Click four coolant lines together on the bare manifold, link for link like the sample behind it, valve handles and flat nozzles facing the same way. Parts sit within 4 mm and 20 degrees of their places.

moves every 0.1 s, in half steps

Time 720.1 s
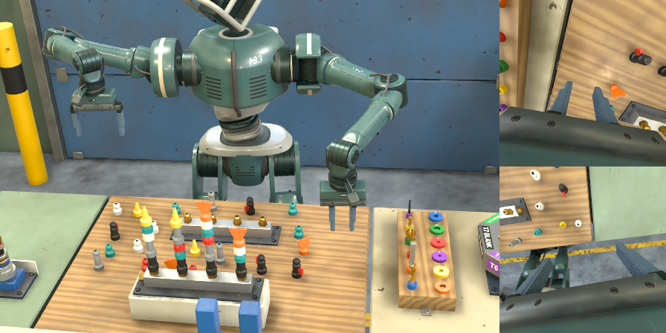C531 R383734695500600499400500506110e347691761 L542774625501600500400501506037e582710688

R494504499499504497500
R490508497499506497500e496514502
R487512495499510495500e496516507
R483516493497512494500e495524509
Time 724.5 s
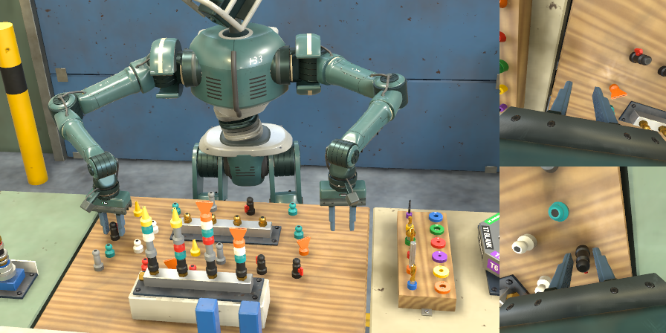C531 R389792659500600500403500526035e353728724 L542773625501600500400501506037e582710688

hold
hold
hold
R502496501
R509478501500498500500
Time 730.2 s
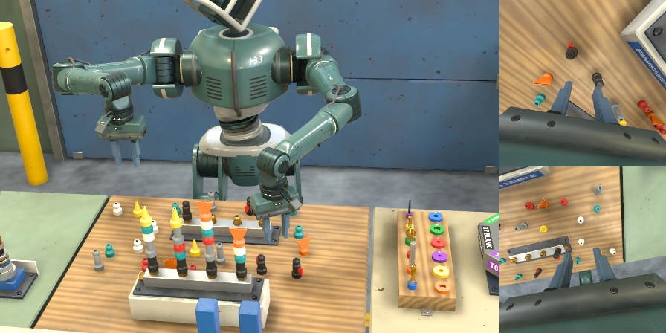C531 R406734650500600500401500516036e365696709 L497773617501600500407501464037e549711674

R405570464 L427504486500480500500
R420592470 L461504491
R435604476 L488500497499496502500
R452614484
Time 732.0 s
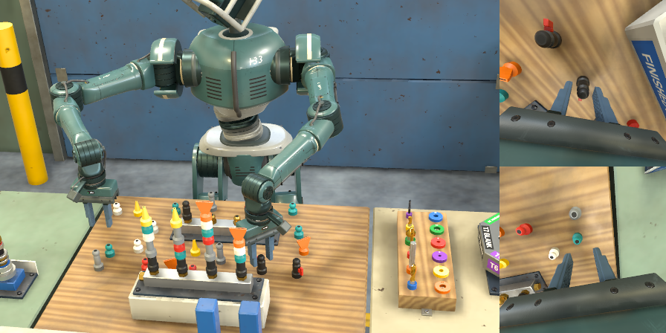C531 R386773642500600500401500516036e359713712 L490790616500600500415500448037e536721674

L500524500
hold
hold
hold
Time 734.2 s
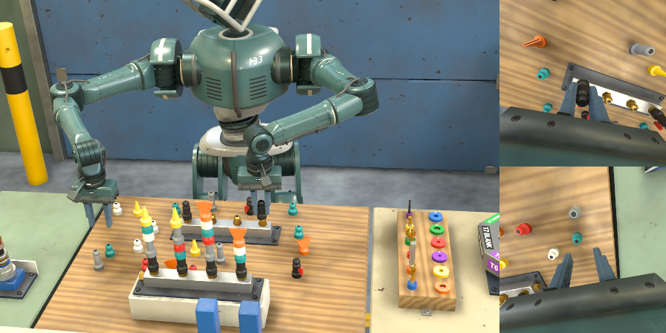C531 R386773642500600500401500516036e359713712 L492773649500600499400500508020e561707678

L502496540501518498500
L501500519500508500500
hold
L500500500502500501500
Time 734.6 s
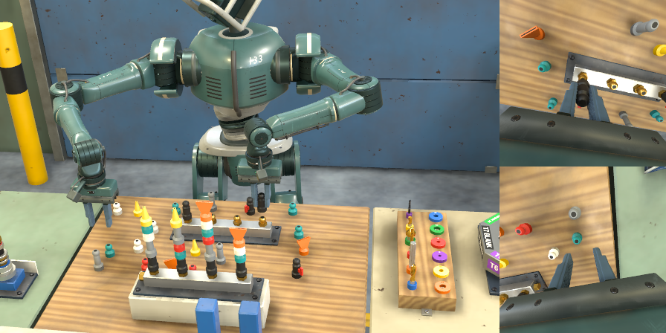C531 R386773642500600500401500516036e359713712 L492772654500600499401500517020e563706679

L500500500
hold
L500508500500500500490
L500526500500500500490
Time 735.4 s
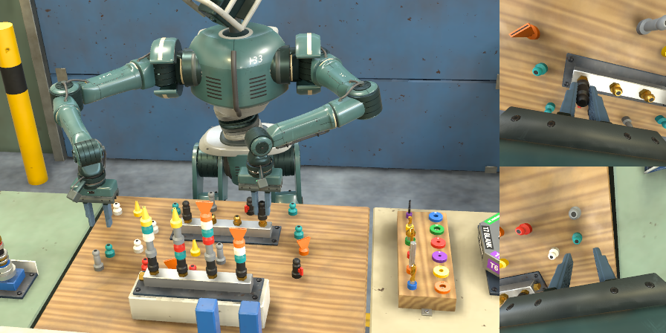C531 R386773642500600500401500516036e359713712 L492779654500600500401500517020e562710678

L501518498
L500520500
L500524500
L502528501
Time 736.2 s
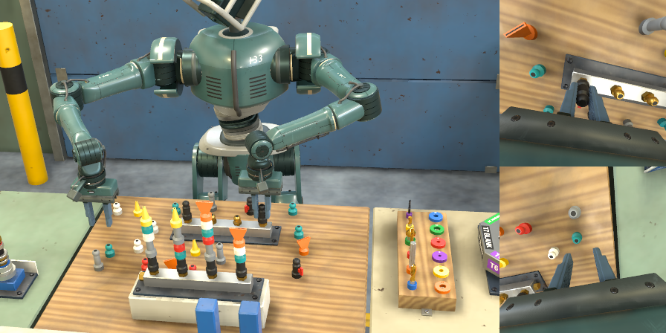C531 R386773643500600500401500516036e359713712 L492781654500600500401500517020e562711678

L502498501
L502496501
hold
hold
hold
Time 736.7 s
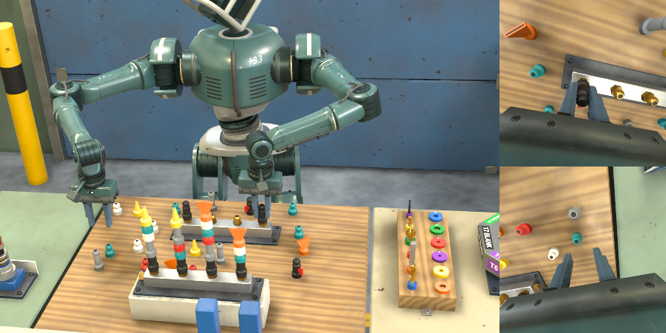C531 R386773642500600500401500516036e359713712 L492781654500600500401500517020e562711678

L500500500500500500500
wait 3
L502500501500500500517
hold
hold
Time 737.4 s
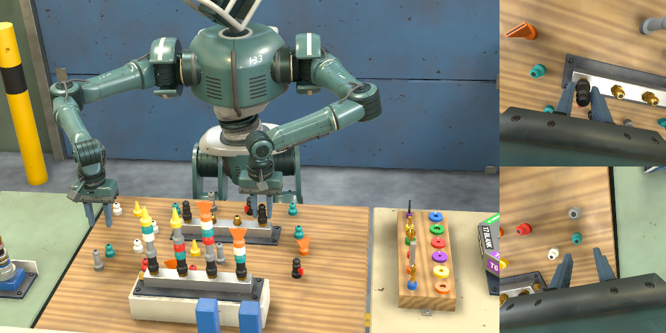C531 R386773642500600500401500516036e359713712 L492781654500600500401500517032e563711678

hold
L500488500
L500462500
L500428500
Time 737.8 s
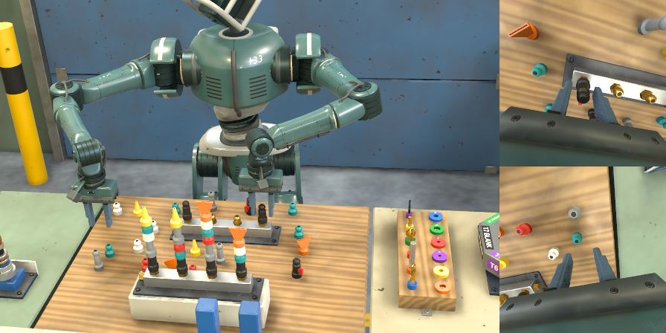C531 R386773642500600500401500516036e359713712 L492778654500600500401500517037e563710678

L501398498
L507384500
L522380499501500498500
L541410496
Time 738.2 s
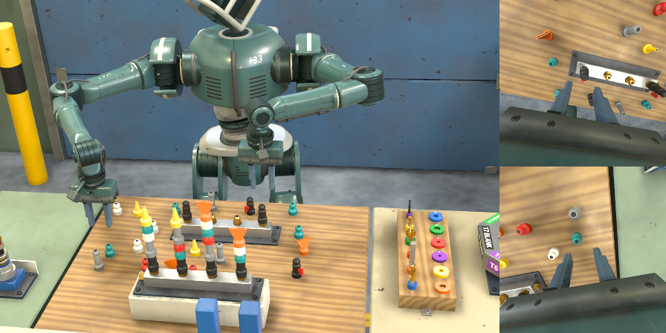C531 R386773642500600500401500516036e359713712 L494755654500600500401500517037e565700680

L566482494
L578550492e565526528
L574594492e557538526
L559610495
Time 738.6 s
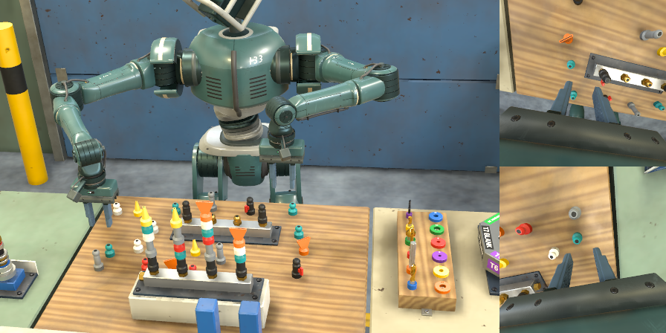C531 R386773642500600500401500516036e359713712 L508760652500600500401500517037e576702686

L546618496
L534610497
L522594499
L510564499
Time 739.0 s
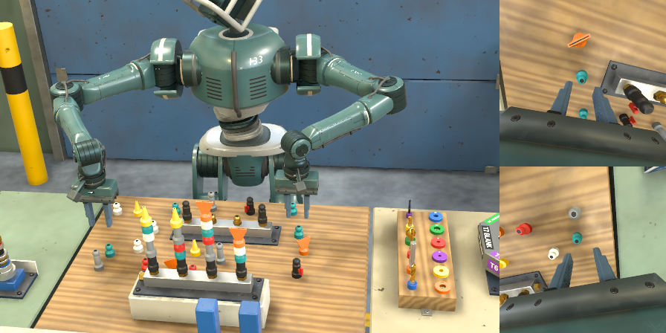C531 R386773642500600500401500516036e359713712 L516783652500600500401500517037e581713688

L503532499
hold
L500500500
hold
L500504500
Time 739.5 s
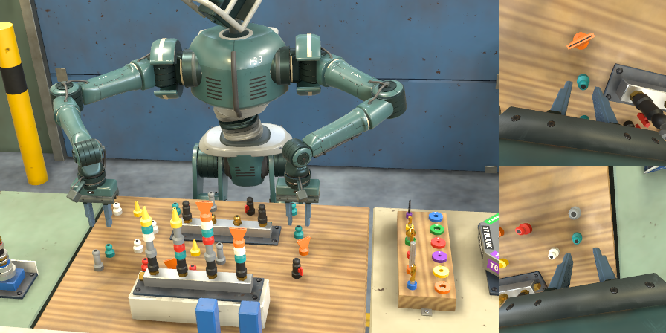C531 R386773642500600500401500516036e359713712 L516787652501600500401501517037e581715687

L501520498
L501532498
L500532500
L500520500500500500479
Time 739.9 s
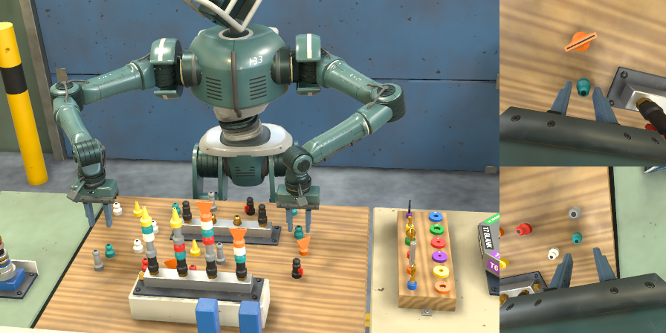C531 R386773642500600500401500516036e359713712 L516793652501600500401501517037e580717687

L500510500
hold
hold
hold
hold
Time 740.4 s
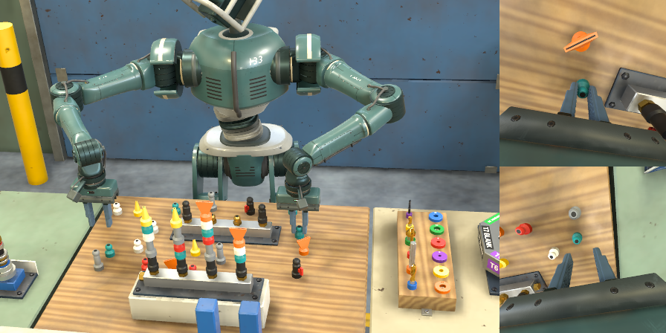C531 R386773642500600500401500516036e359713712 L516794651501600500401500517019e580718687

L497492501500496500496
L497472501500484500500
L490448501500470500500
Re498500499 L478426501500456500500e493462496
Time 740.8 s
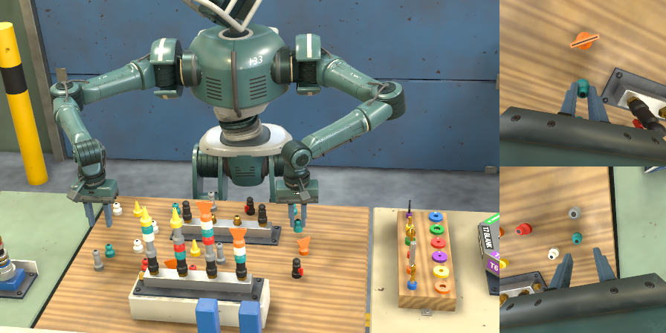C531 R386773642500600500401500516036e359713712 L515786652500600500400500502018e580716687

L464414502500446500500
L450416506500444500500
L438424508500444500500
L429434507500444500500
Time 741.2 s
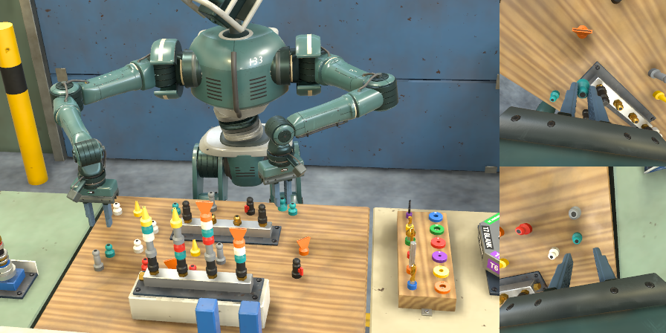C531 R386773642500600500401500516036e359713712 L504769653501600500407501462018e574707684

L429446507502448501500
L436462507502456501500
L453478505499468502500
L478492501
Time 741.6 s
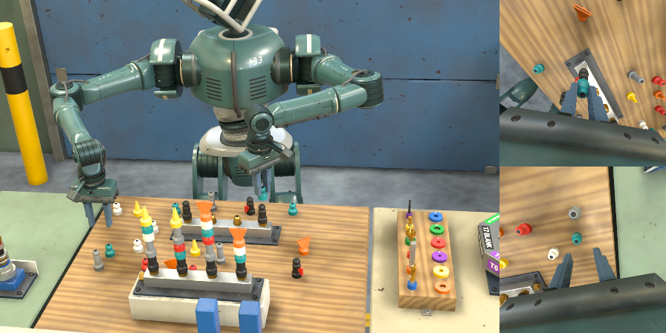C531 R386773642500600500401500516036e359713712 L492762654500600500422500438018e564703680

hold
L500500500500500500500
hold
hold
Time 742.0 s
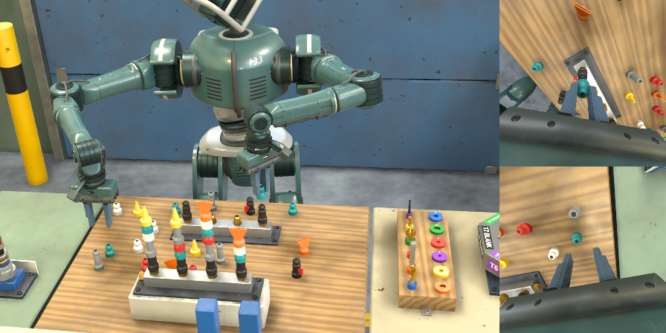C531 R386773642500600500401500516036e359713712 L492762654500600500422500438018e563703679

L500520500500500500490
L500536500
L500540500
L500534500
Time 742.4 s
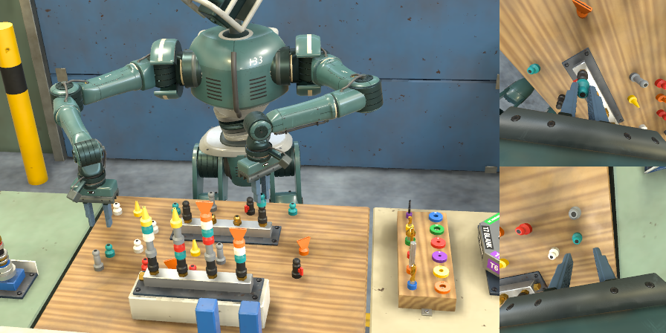C531 R386773642500600500401500516036e359713712 L492768654500600500422500438018e563706679

L500528500
L500524500
L500520500
L502526501
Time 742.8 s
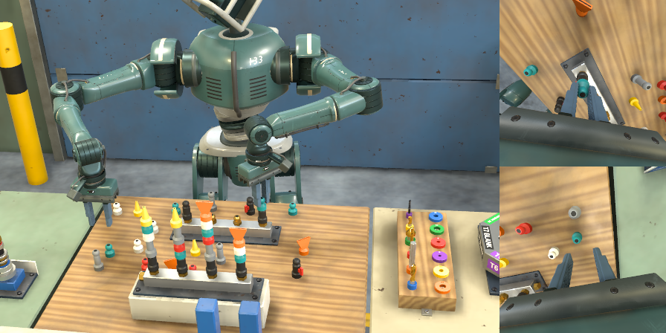C531 R386772643500600500401500516036e359713712 L492771654500600499422499438018e563707679

L502532501
L500534500
L502536501
L502534501
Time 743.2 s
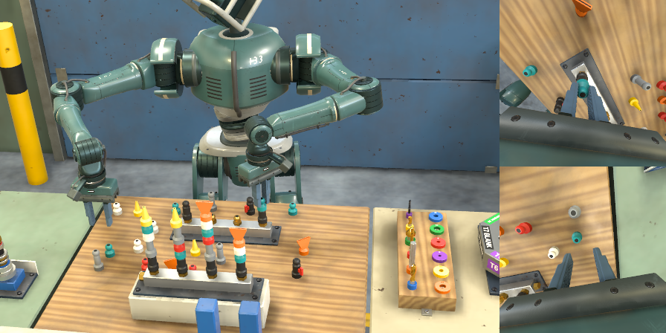C531 R386772643500600499401500516036e359713712 L492771654500600498422499438018e563708679

L502518501
L502502501e500494500
L502498501e500492500
Le500494500
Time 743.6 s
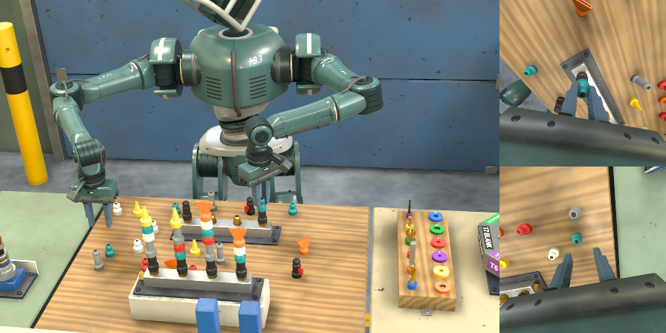C531 R386773642500600500401500516036e359713712 L492771654500600499422499438018e563707679

hold
hold
L501496503
hold
L502494501
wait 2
L500500500500500500500
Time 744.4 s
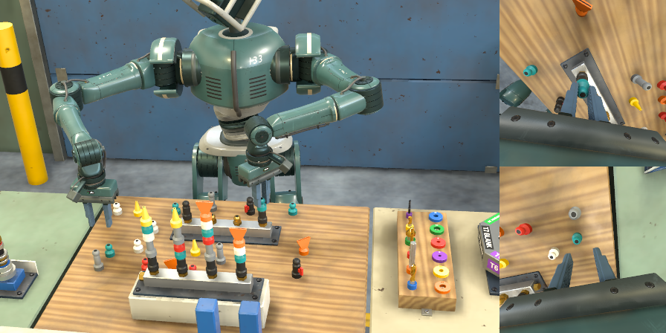C531 R386773642500600500401500516036e359713712 L492771654500600499422499438018e563707679

hold
hold
hold
L500500500500500500518
hold
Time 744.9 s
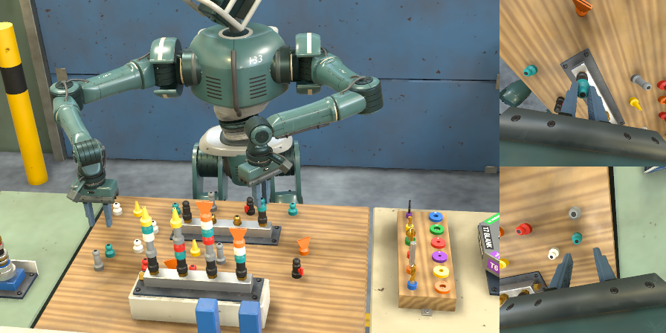C531 R386773642500600500401500516036e359713712 L492771654500600499422499438018e563707679

hold
hold
hold
hold
L504500493
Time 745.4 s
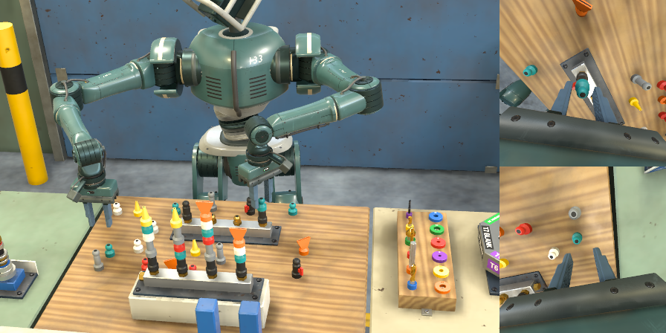C531 R386773642500600500401500516036e359713712 L492771654500600499422499438036e563707679

L515498470501502498500
L528500443
L540506415501504498500
L549512399500504500500
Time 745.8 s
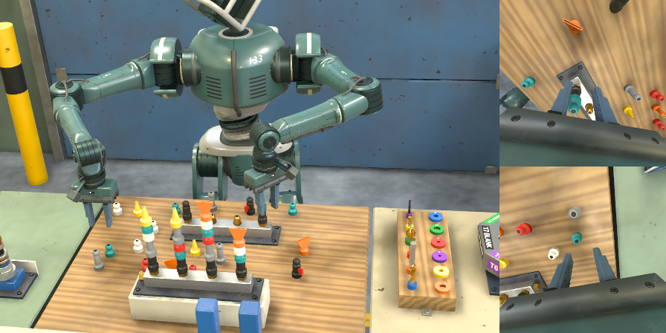C531 R386773642500600500401500516036e359713712 L497771643500600500421500439036e563708679

L551516391500504500500
L551520391500504500500
L548526393498504499500
L544532403497504501500
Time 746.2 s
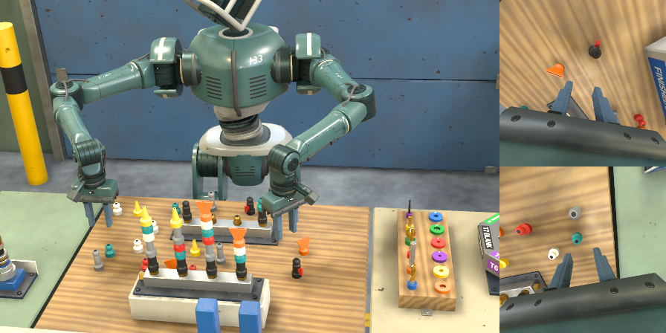C531 R386773642500600500401500516036e359713712 L508775621500600501419501441036e557712676

L533540427497504501500
L521538455
L509522480498502499500
L501506494
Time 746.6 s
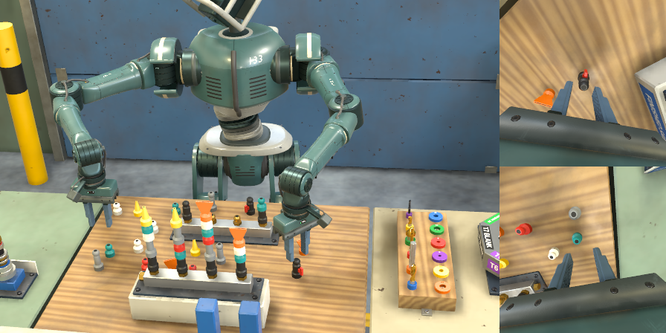C531 R386773642500600500401500516036e359713712 L513782610500600501418500443036e550717675

hold
hold
hold
L500512500500494500500
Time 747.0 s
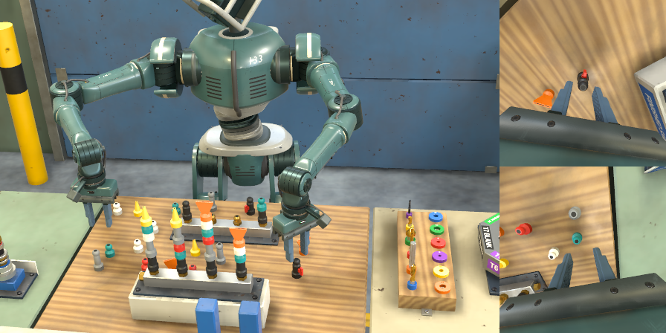C531 R386773642500600500401500516036e359713712 L512782610500600500418500443036e550717675

L499528502500492500500
L497546501500494500500
L500552500
L500542500
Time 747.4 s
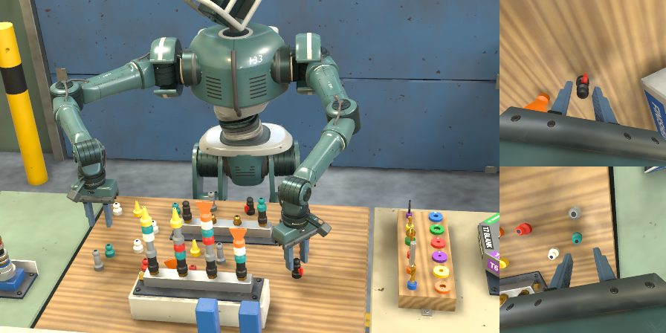C531 R386773642500600500401500516036e359713712 L512790610500600500420500440036e548721675

L500526500500500500481
L500510500
L500504500
hold
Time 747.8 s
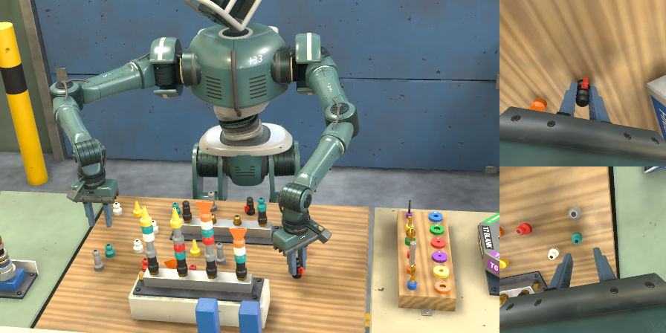C531 R386773642500600500401500516036e359713712 L512794610500600500420500440020e548723675

L500498500500496500500
L498486503500484500500
L493468508500468500500
L485454519500450500500
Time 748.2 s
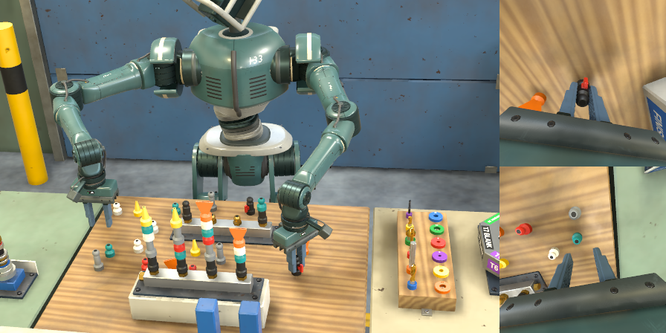C531 R386773642500600500401500516036e359713712 L512791611500600500428500431020e549721675

L476448530500438500500
L468450539500430500500
L462456545500428500500e520464502
L459464550502430501500
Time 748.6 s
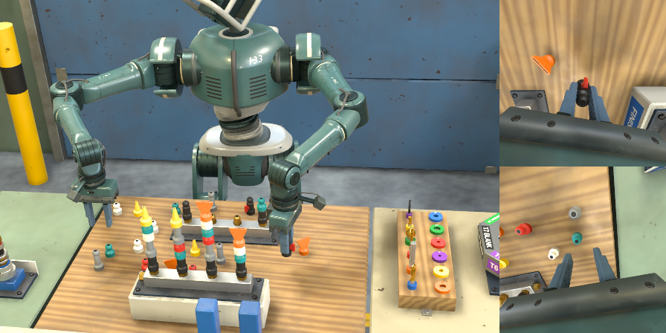C531 R386773642500600500401500516036e359713712 L505781618501600499468500405020e554714676

L459470550502430501500
L458474552502428501500
L457476554500428500500
L455480555500428500500
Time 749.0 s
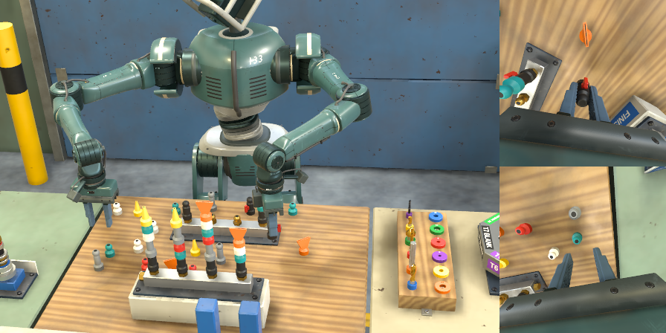C531 R386773642500600500401500516036e359713712 L497775629501600500517500402020e556710676

L454482556502428501500
L454486556502430501500
L455486555500428500500
L455490555500428500500
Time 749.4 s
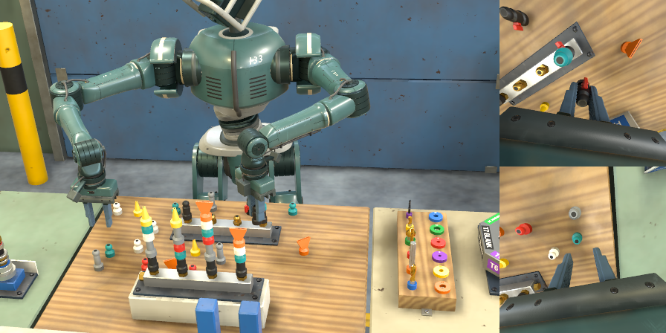C531 R386773642500600500401500516036e359713712 L487771641501600500564499423020e554707676

L455494557502430501500
L455498557502428501500e479486497
L456500553500430500500
L464508542500442500500
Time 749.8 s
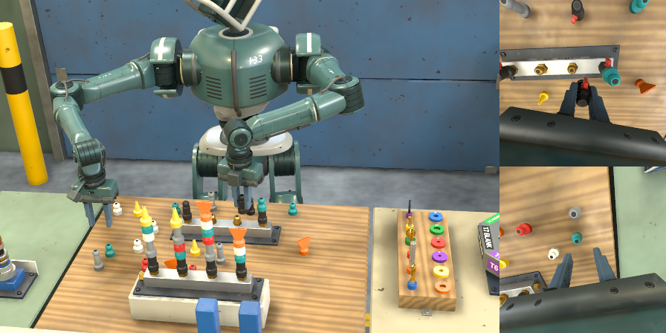C531 R386773642500600500401500516036e359713712 L478771653500600500593500464020e549704675

L475514532500456500500
L488510516500476500500
hold
hold
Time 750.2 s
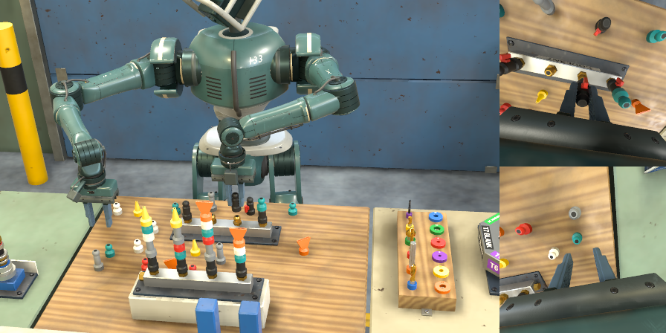C531 R386773642500600500401500516036e359713712 L475773657501600500599499483020e547704675

hold
hold
L499518502500500500490
L499532502
L499534502
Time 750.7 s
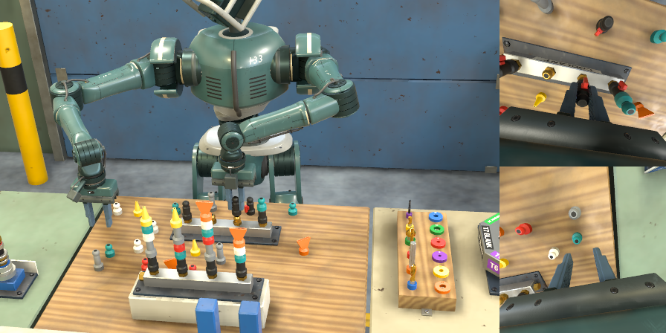C531 R386773642500600500401500516036e359713712 L475777657501600500599499483020e547706674

L500526500
L500522500
L500518500
L500518500
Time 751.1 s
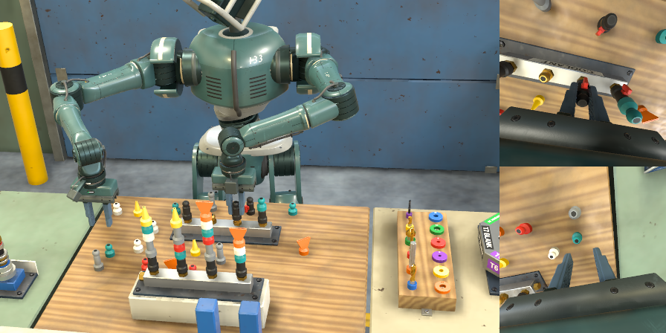C531 R386773643500600500401500516036e359713712 L475780658500600500599499483020e546708674

L500524500
L500526500
L500530500
L500530500
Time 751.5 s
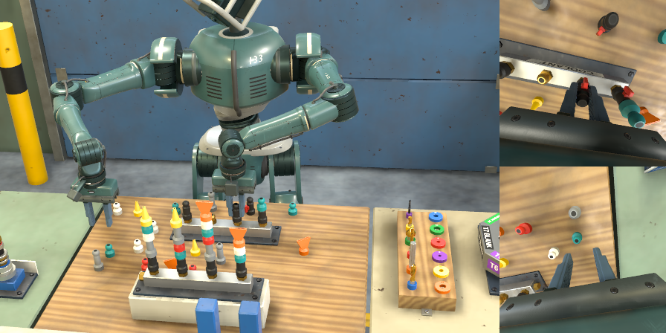C531 R386773643500600500401500516036e359713712 L475781658501600500599499483020e546709674

hold
L500514500
L500502500
L500498500
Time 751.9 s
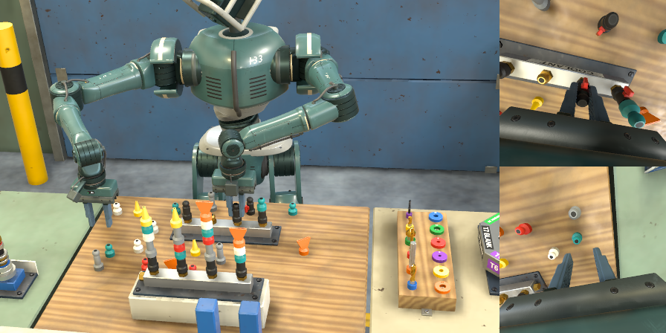C531 R386773642500600500401500516036e359713712 L475781658501600500599499483020e546709674

hold
hold
hold
L500498500500500500517
hold
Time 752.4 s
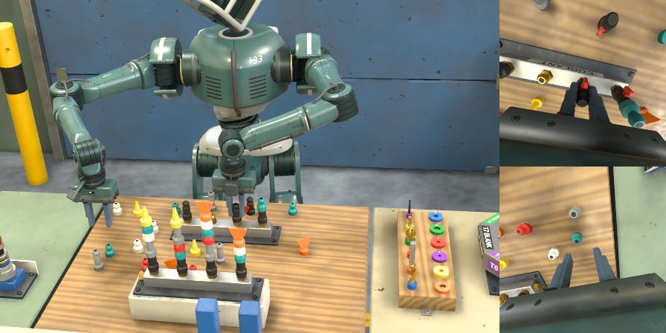C531 R386773642500600500401500516036e359713712 L475781658501600500599499483020e546709674

hold
hold
L502500504500502500500
L508500526500514500500
